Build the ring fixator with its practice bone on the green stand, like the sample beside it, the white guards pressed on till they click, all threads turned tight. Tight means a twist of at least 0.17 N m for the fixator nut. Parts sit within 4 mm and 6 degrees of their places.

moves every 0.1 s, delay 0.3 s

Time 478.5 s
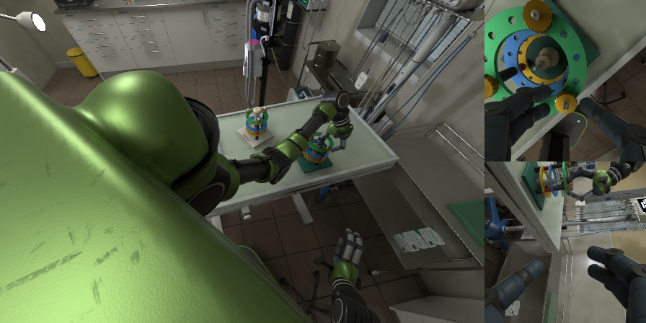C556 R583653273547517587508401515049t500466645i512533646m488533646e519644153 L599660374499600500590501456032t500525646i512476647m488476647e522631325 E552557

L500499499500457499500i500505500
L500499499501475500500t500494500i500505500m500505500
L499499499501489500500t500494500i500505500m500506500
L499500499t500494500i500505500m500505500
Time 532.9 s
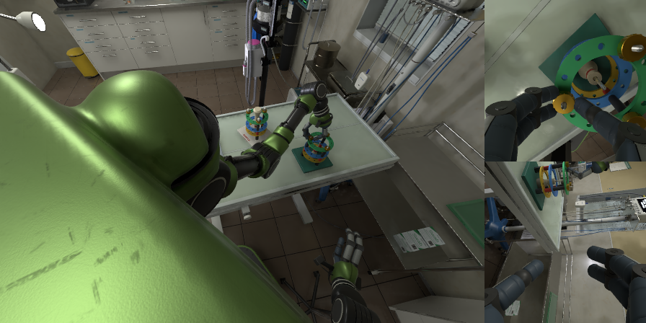C556 R584653274547517587508401515049t500466645i512533646m488533646e519644153 L584660390500600501576501435017t500518645i512484647m488484646e518626336 E552557

L499499499500478500500t500504500i500495500m500495500
L499500499500455500500t500505500i500493500m500495500
L499499499500439500500i500495500m500496500
L499499499500433499500t500496500i500506500m500504500
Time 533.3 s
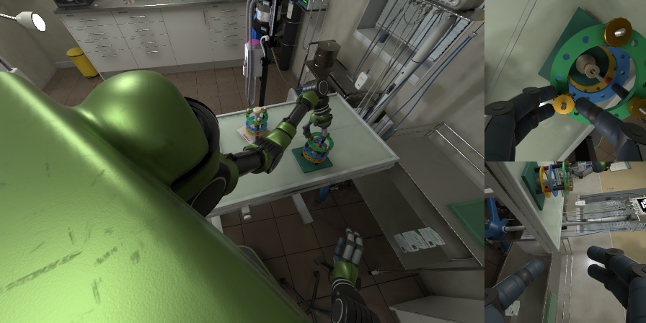C556 R583653273547517587508401515049t500466645i512533646m488533646e519644153 L584660390500600501570501429022t500520645i512482647m488481646e519624337 E552557

L500499499501432499500t500495500i500506500m500505500
L500499499501435499500
L500499499501453499500t500495500i500506499m500505500
L500499499501472499500t500495500i500506500m500505500
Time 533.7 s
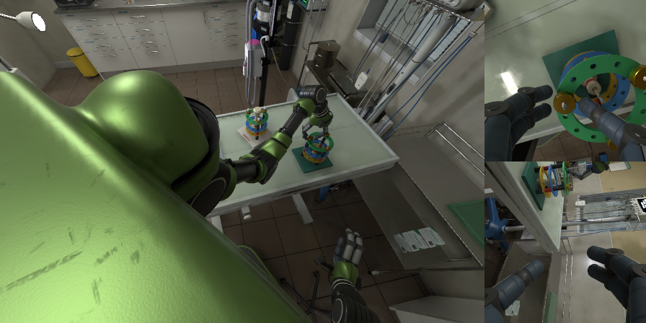C556 R583653273547517587508401515049t500466645i512533646m488533646e519644153 L584660390499600500600501492026t500522645i512479647m488479647e515632330 E552557

Lt500495500m500501500
L500499499500496500500t500498499i500501499m500501499
Lt500496498i500504498m500504498
Lt500494497i500506497m500506498
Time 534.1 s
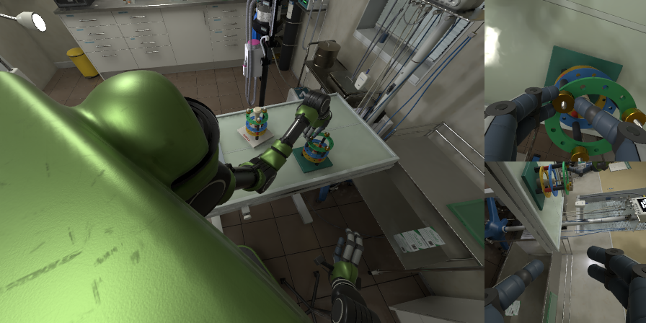C556 R584653274547517587509401515049t500466645i512533646m488533646e519644153 L584660390500600501590500544017t500518646i512485647m488483647e513637324 E552557

Lt500495498i500505498m500505499
L499499499500504500500t500495498i500506498m500505499
L499499499500523500500
L499499499500545500500t500494498
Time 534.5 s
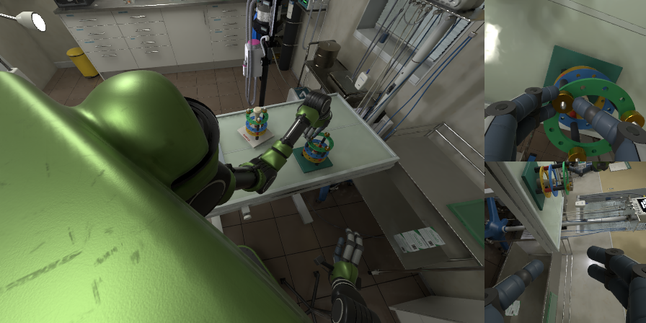C556 R584653274547517587508401515049t500466645i512533646m488533646e519644153 L584660390500600500589500546016t500517645i512485647m488483646e513637323 E552557

L500499499500561500500
L499499499500567500500
L500499499500568500500t500493498i500506498m500505498
L499499500499565499500t500494498i500505498m500504498
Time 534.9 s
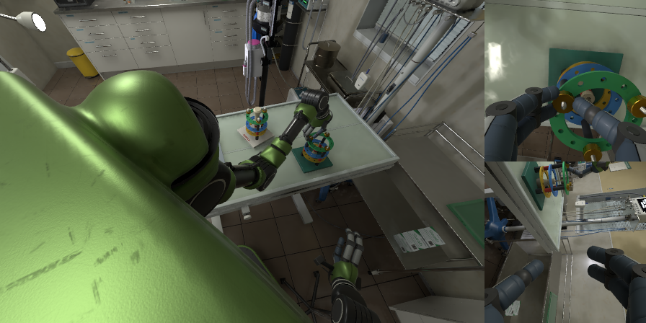C556 R583653274547517587508401515049t500466645i512533646m488533646e519644153 L584660390499600501599501515015t500517645i512485647m488484646e513636326 E552557

L500498499499548499500t500498500i500502500m500501500
L499498499499529500500t500501500i500499500m500499500
Lt500502500i500498500m500498500
L499499500500500500500t500504500i500496500m500497500
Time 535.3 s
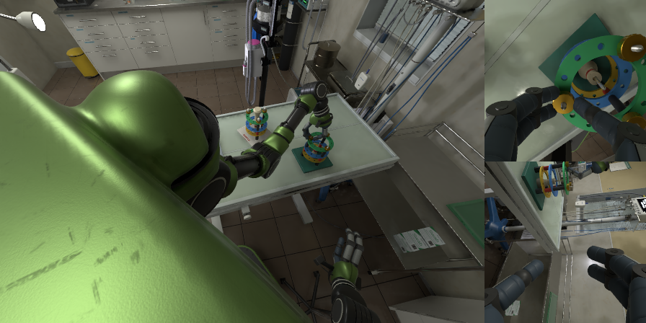C556 R583653274547517587508401515049t500466645i512533646m488533646e519644153 L584660390500600501575501434016t500517645i512485647m488484646e518626336 E552557

L500499500500478500500t500504500i500495500m500495500
L499500499500455500500t500506500i500493500m500493500
L499500499500439500500t500504500m500495500
L499499498500433499500t500495500i500506500m500505500
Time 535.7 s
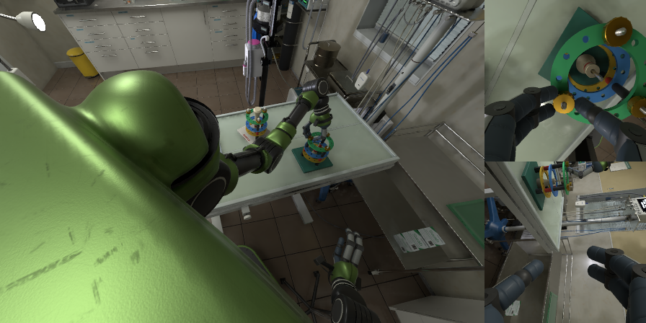C556 R583653273547517587508401515049t500466645i512533646m488533646e519644153 L584660390500600501570500429021t500520645i512482647m488481647e519624337 E552557

L500498499501432499500t500495500i500505500m500505500
L500499499501435499500t500495500i500506500m500505500
L500499499501452499500t500495500i500506500m500505500
L500499499500472499500t500499500i500506500m500505500
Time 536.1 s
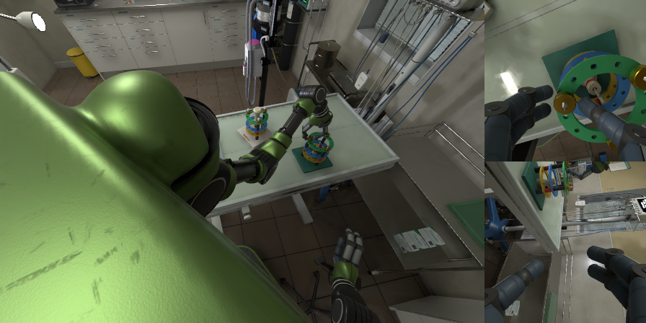C556 R584653273547517587508401515049t500466645i512533646m488533646e519644153 L584660390499600500600501502022t500520645i512482647m488480647e514634328 E552557

Li500501500m500505500
L500500499500500500500t500498499i500503498m500501499
L500500499500522500500t500493498i500505498m500503499
L500500499500545501500t500490497i500507498m500505498
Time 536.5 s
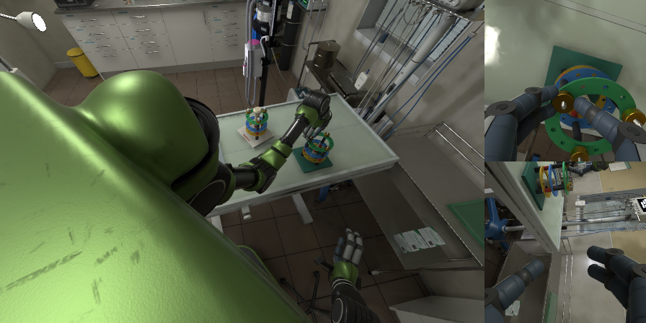C556 R584653274547517587508401515049t500466645i512533646m488533646e519644153 L584660390500600500589500545018t500519646i512484648m488484647e513637324 E552557

L500499499500561500500t500490497i500508498m500506498
L499499499500567500500t500493497m500505498
L499499499500568499500t500492497i500507497m500506498
L499499499500565499500t500494498i500506498m500504499
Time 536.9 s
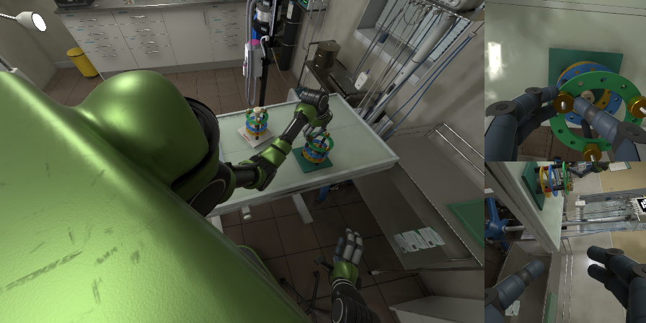C556 R584653274547517587509401515049t500466645i512533646m488533646e519644153 L584660390499600500600501505015t500516645i512485647m488484647e514634328 E552557

L500498499499548499500t500498500i500502500m500501500
L500498499499529500500t500501500i500499500m500499500
Lt500502500i500497500m500498500
L499499499500500500500t500503500i500496500m500496500
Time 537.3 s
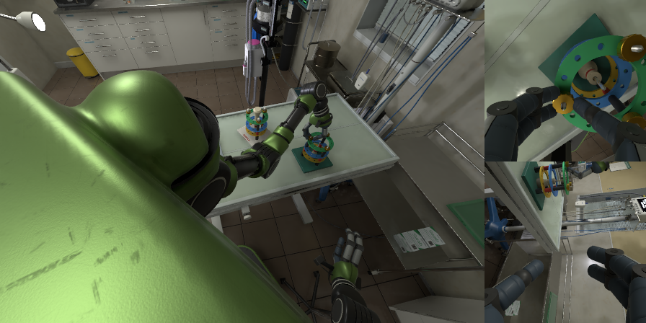C556 R583653273547517587508401515049t500466645i512533646m488533646e519644153 L584660390500600501579501439015t500517645i512485647m488484646e516628334 E552557

L499499499500478500500t500504500i500495500m500496500
L499500500500455500500t500506500i500493500m500492500
L499499500500439500500m500495500
L499499499500433500500t500495500i500506499m500505500
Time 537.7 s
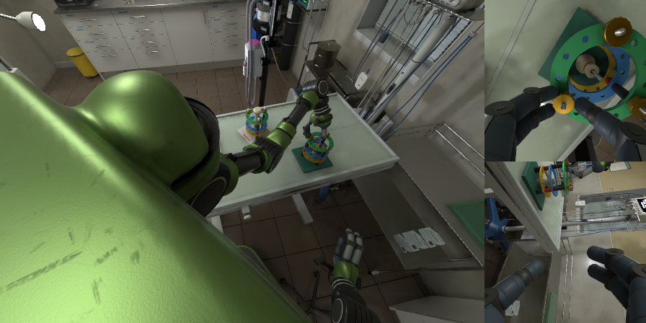C556 R583653273547517587508401515049t500466645i512533646m488533646e519644153 L584660389500600500573500432022t500520646i512481647m488481647e518625336 E552557

L500499498501432499500t500495500i500506500m500505500
L500499498501435499500t500495500m500506500
L500499499501452499500t500495500i500506500m500506500
L500499499501472499500t500499500i500506500m500506500
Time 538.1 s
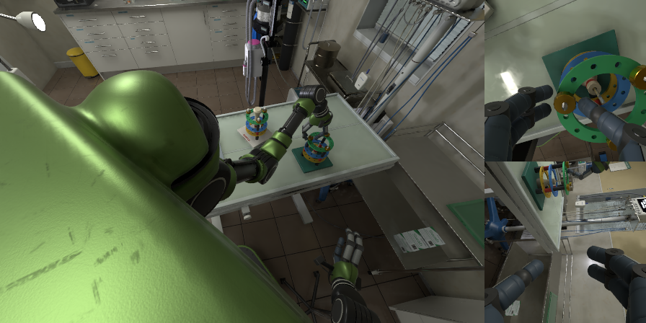C556 R584653273547517587508401515049t500466645i512533646m488533646e519644153 L584660390499600500600501502022t500520646i512482647m488480647e514634328 E552557

Li500501500m500503500
L500499499500500500500t500496498i500503498m500503498
L500500499500522501500t500492497i500505498m500504498
L500500499500545501500t500490496i500507497m500506497
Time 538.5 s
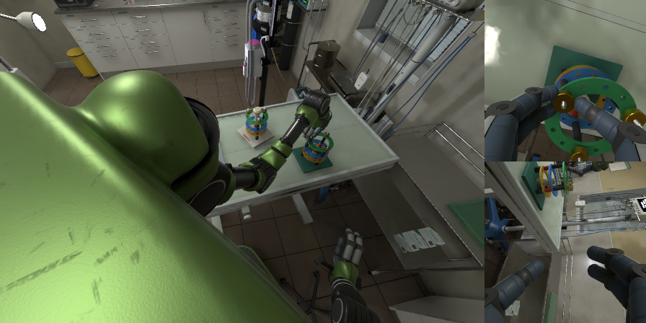C556 R584653274547517587508401515049t500466645i512533646m488533646e519644153 L584660390500600501589499545018t500519646i512485648m488484648e513637323 E552557

L500499499500561500500
L499499499499567499500
L499498500499568499500m500507498
L499498500500565499500t500494498i500505498m500505498
